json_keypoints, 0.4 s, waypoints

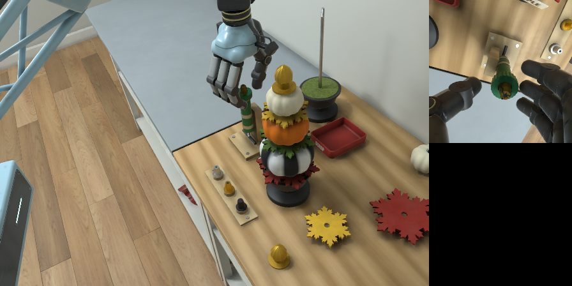R 631 429 176, -1 0 -100, -88 -48 0, 53, tips 0 -39 176, 30 36 178, 0 37 178, -30 36 178. Camera 479 -327 730, 5 73 -68, 97 -21 -15
{"arm": {"points": [632.1, 428.8, 295.9, 663.3, 446.4, 175.8, 599.4, 411.8, 176.1], "thumb": [0.0, -38.8, 175.7], "index": [30.3, 36.0, 177.8], "middle": [0.0, 37.2, 177.9], "ring": [-30.3, 36.1, 177.8]}}

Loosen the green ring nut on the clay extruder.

{"arm": {"points": [631.7, 425.6, 296.2, 666.1, 416.3, 176.0, 596.5, 436.5, 176.4], "thumb": [0.0, -38.4, 175.6], "index": [30.3, 36.2, 177.6], "ring": [-30.3, 36.3, 177.6]}}
